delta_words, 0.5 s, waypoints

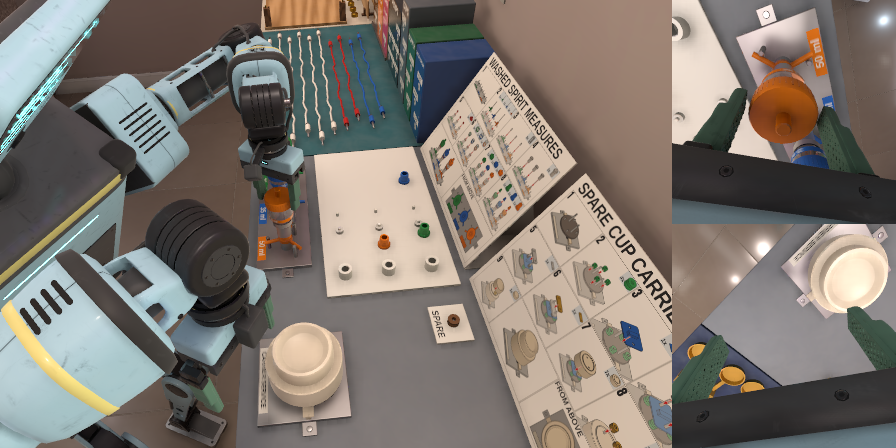R -138 517 279, 0 100 0, 41 0 91, 110. L -139 608 673, -1 100 1, -90 -1 44, 66. Base. Camera 755, -3 71 70, 100 4 0

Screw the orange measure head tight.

L right 0 ccw 16 close 21
